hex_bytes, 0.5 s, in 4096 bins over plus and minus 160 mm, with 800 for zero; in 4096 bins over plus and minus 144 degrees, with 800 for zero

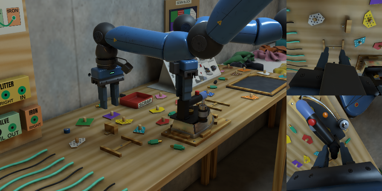R 126 377 1091, 0 100 0, 39 0 -92, 34. L -119 394 1069, 0 100 0, 77 0 63, 33. Base. Camera 536, -1 33 95, 100 2 0

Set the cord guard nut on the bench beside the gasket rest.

8007F8806802800B0AA3B800800800800800800A68800800800
